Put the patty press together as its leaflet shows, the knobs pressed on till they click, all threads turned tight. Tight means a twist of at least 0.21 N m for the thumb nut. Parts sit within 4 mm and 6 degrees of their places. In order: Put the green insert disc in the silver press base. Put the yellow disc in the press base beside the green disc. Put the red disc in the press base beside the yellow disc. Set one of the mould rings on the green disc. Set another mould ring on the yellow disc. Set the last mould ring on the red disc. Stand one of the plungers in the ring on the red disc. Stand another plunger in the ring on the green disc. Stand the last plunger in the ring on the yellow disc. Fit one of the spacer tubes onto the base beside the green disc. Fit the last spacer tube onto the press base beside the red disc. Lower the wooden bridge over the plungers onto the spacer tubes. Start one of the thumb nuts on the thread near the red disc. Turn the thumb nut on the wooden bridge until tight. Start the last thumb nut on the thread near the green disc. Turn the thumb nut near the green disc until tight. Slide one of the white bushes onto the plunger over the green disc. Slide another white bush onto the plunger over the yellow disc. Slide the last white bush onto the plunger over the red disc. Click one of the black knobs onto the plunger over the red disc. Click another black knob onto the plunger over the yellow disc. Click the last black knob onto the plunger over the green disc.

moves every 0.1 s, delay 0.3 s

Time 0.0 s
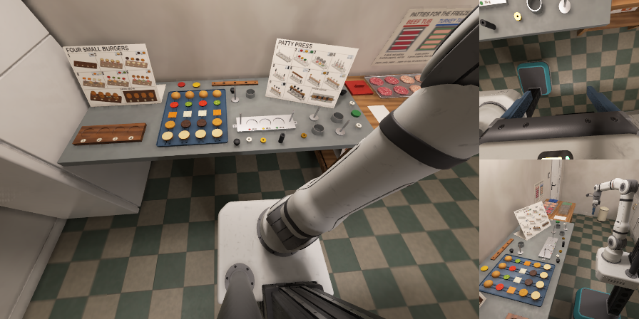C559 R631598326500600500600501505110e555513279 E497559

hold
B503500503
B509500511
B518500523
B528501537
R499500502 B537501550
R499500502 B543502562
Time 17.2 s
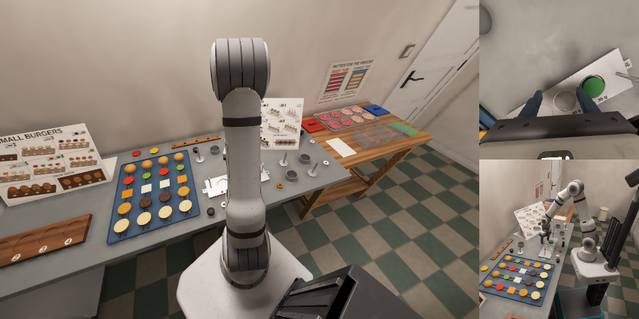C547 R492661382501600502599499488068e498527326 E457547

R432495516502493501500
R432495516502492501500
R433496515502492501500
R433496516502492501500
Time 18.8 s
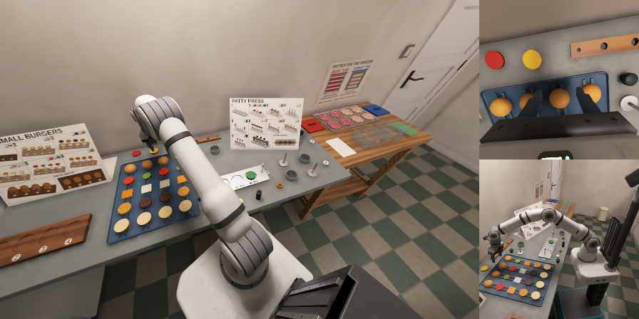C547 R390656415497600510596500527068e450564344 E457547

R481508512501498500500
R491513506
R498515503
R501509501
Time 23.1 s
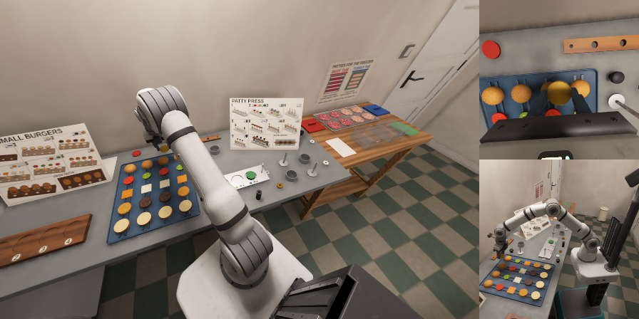C547 R403652408495599512594500533047e457552339 E457547

R563495466
R564498469
R564501472
R565504475
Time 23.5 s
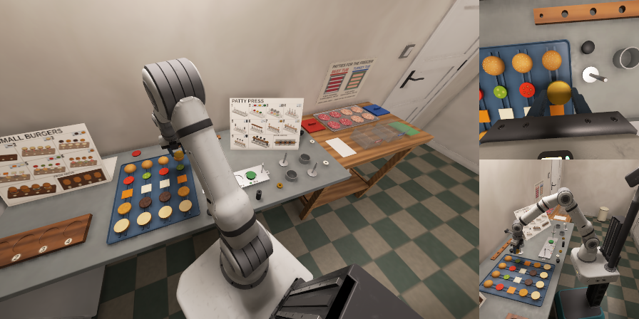C547 R428649394495599512594500533047e472535328 E457547

R566507477
R568509479
R568511481
R568512482
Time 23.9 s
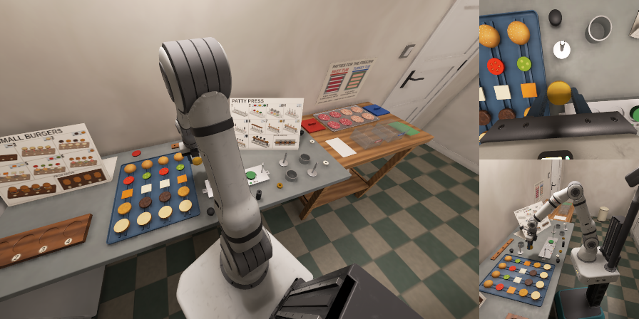C547 R454649383495599512594500533047e486525318 E457547

R567512483
R565513483
R556515486
R535519491
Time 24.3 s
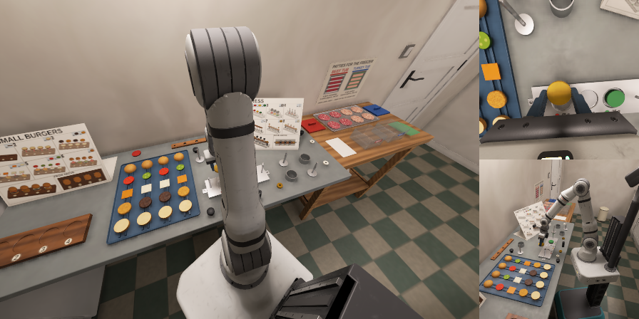C547 R481653374495599512594501533047e497521313 E457547

R515520497
R503513500
R500505501
hold
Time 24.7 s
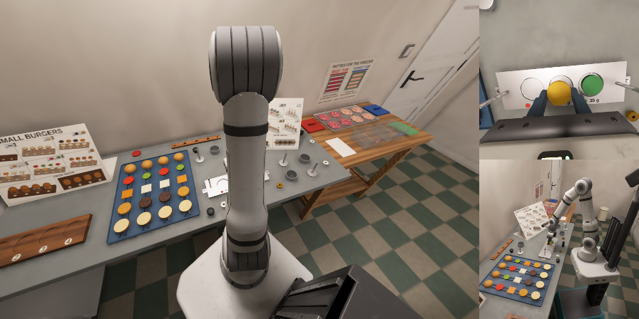C547 R500660369495599511594501533047e505521314 E457547

hold
hold
hold
R501506500
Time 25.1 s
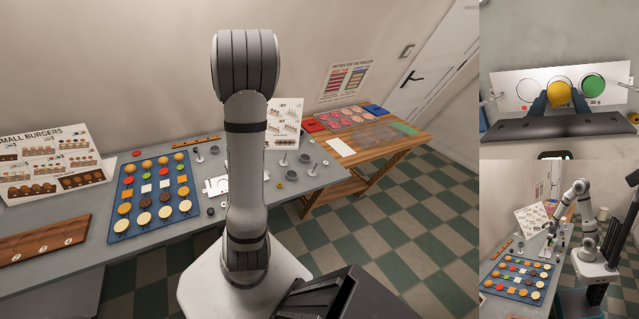C547 R500662369496599511594500533047e505522317 E457547

R501512500
R501514500
R501512500
R500509499
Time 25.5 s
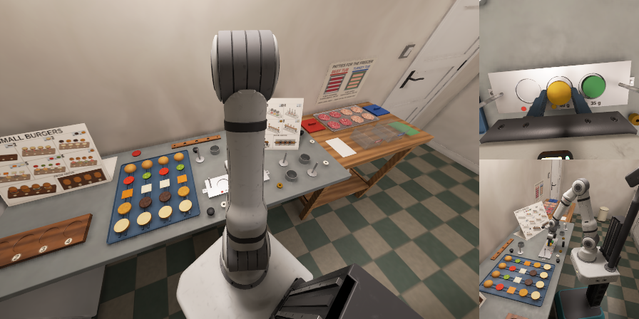C547 R500664369496599511594500533047e505523318 E457547

R500508500
hold
hold
hold
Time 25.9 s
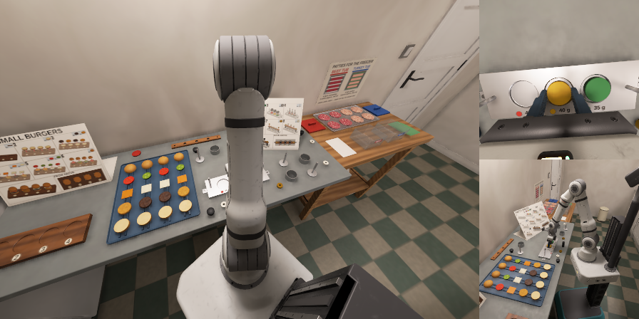C547 R500668369496599511594500533047e505525323 E457547

R500500500500500500511
hold
hold
hold
hold
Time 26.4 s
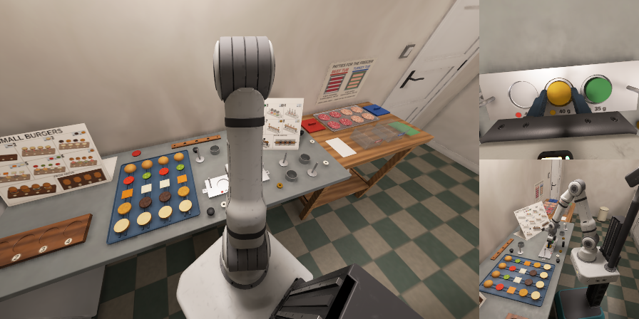C547 R500669369496599511594500533047e505525324 E457547

hold
R500498500
R497490501
R491481502500500500510
R476474508501500500500
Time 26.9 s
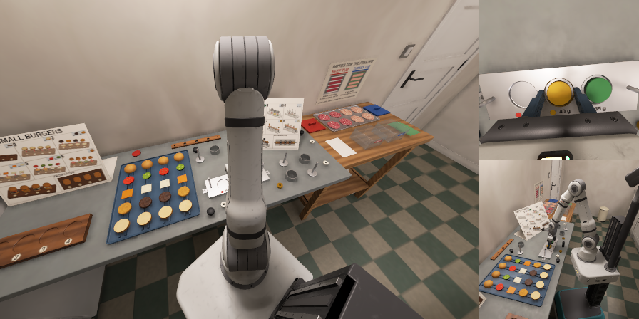C547 R500669369496599511594500533058e505525324 E457547

R460472513502499501500
R446479518503498501500
R439487520503498502500
R436495521503498502500
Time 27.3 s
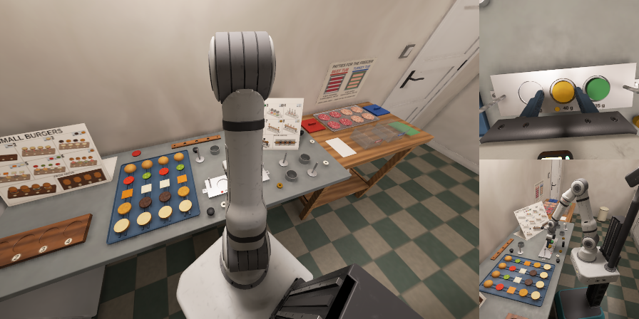C547 R496662371496599512594500533067e503523318 E457547

R435498522503498502500
R435500521503498502500
R435500521503499502500
R435500521503499502500
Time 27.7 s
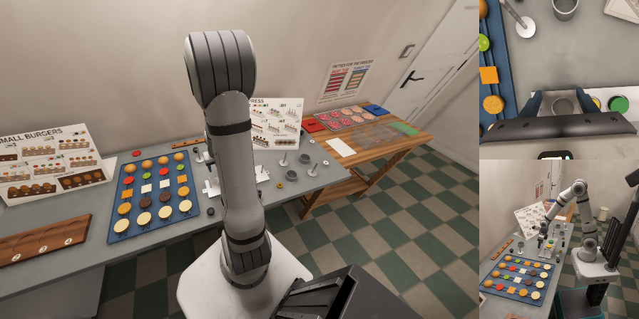C547 R473656378494599516593500536068e494523317 E457547

R435500521503498502500
R435500521503498502500
R435500522504498502500
R435500522504498502500
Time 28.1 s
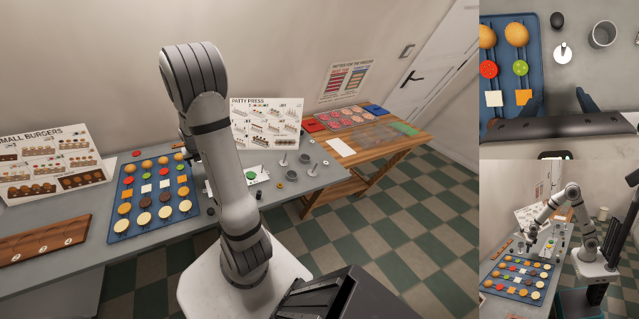C547 R447656387493598520593500537068e482528322 E457547

R436500521503498502500
R436500521503498503500
R436500521503498503500
R436500521503498502500
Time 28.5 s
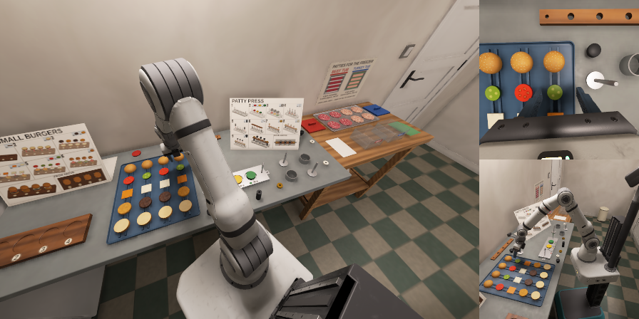C547 R421656396491597524592499540068e469536328 E457547

R436499521504498502500
R436500521504498502500
R436500521503498502500
R436501522503499502500
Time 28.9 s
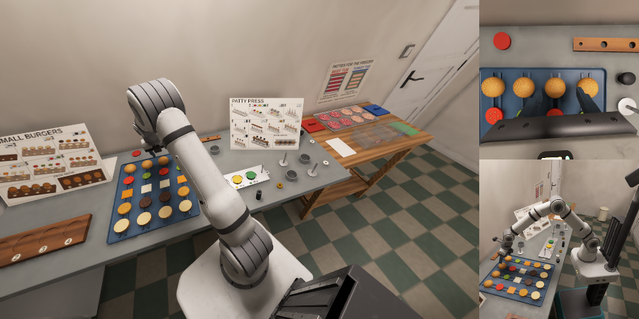C547 R395656405487595527591500542068e456547333 E457547

R437502522503499502500
R446505518503498502500
R456508515503498502500
R466511512
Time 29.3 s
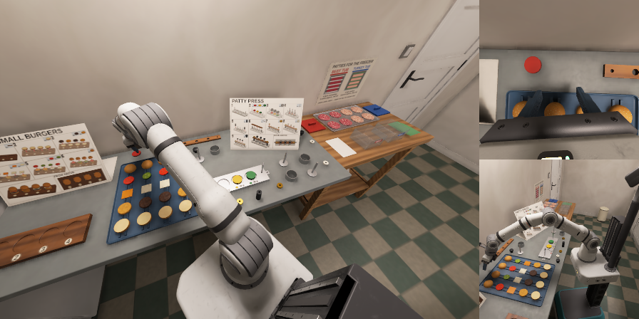C547 R369656413485594531590500544068e442565338 E457547

R476514508
R487515505501500501500
R495508503
hold
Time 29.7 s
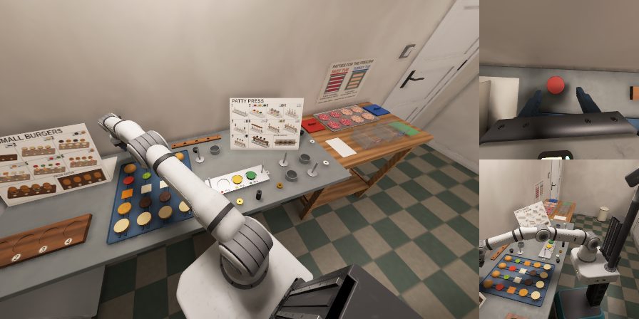C547 R350658420483593534589500546068e431591342 E457547

hold
hold
R502506501
R503513502
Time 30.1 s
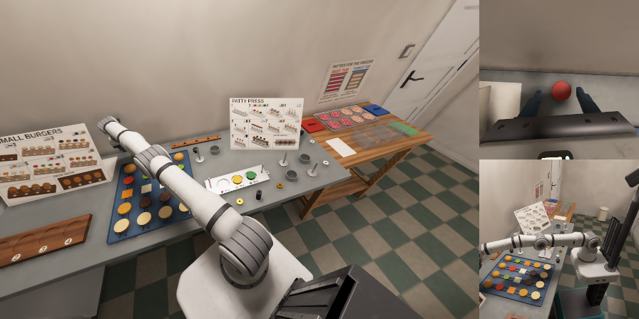C547 R346662421482592534589500546068e429603343 E457547

R503519502
R502521502
R501518501
R501514500
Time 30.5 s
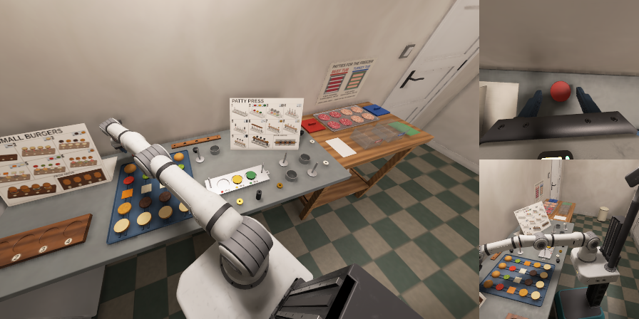C547 R347666421482592534589500546068e429603343 E457547

hold
hold
R500499500
R500500500500500500472
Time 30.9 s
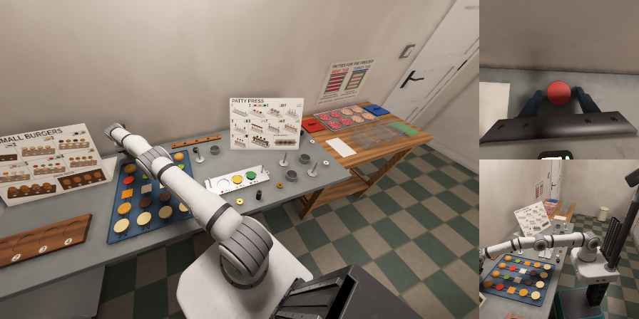C547 R348673422482592534589500546068e430606343 E457547

hold
hold
hold
hold
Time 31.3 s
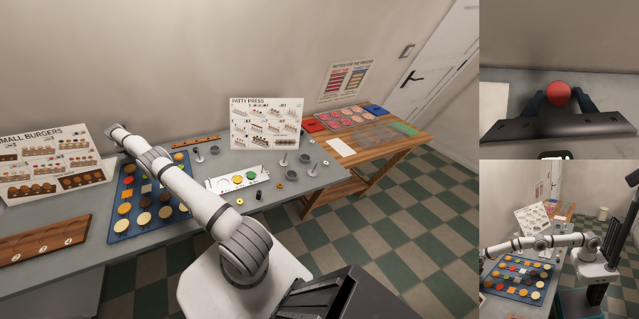C547 R348673422482592534589500546060e430606343 E457547

hold
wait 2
R501489499
R503477499500499500500
R509459496500498500500
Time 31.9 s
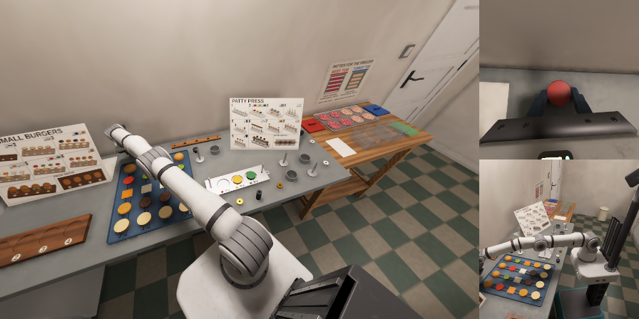C547 R348673422482592534589500546048e429606343 E457547

R516449493500497500500
R525443489500496500500
R535447485500494500500
R546460481500492500500
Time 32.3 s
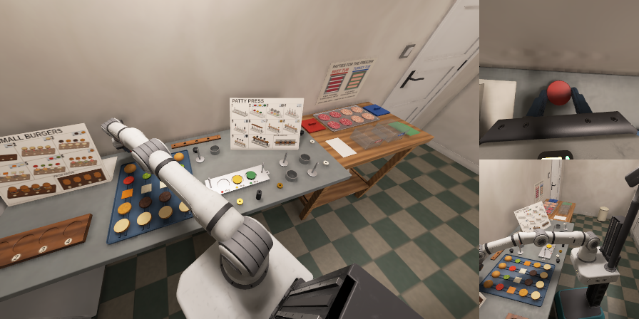C547 R350662421482592534588500547048e431596342 E457547

R554474477499490499500
R560488474499490499500
R561496473499489499500
R562500473500489499500
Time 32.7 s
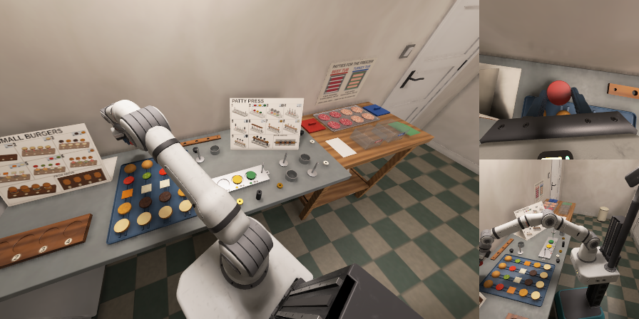C547 R365643414478592533583500555048e442564337 E457547

R562501474500489499500
R562501474499489499500
R563501474499489499500
R562501473499489499500
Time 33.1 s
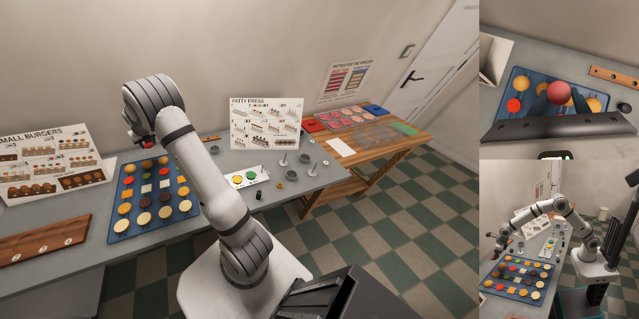C547 R389640404473592529574500568048e459542329 E457547

R562501473500489499500
R562501474500489499500
R562501474499489500500
R562501474499489500500
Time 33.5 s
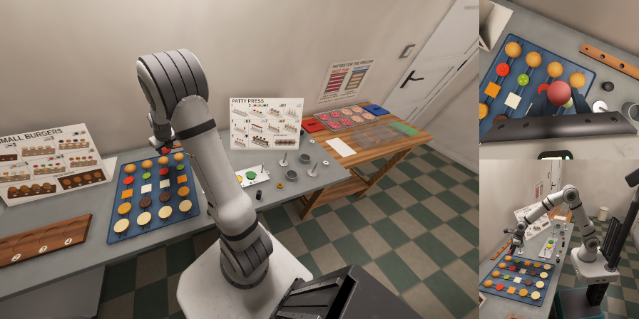C547 R414641393469592524562500578048e475530321 E457547

R562501474499489499500
R562501473500489499500
R562501474500489499500
R562502474499489499500
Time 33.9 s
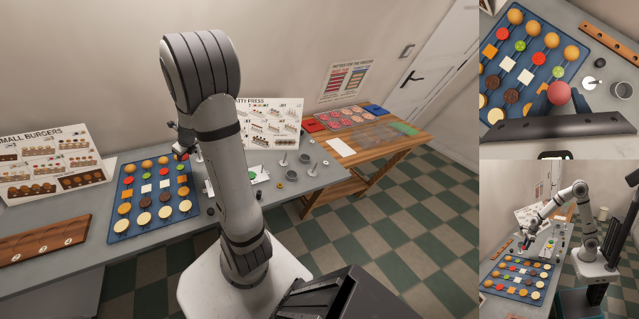C547 R439641382465592520550500587048e489522312 E457547

R561504474499489499500
R559513476499489499500
R553524478500490499500
R535539486
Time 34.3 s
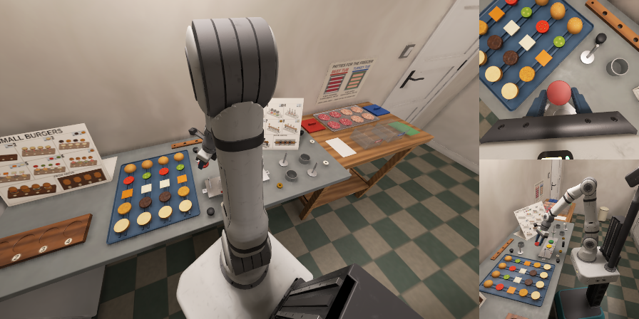C547 R464641371463592514536500593048e500518303 E457547

R515547495499497499500
R503543500499499499500
R501530501
R501514499
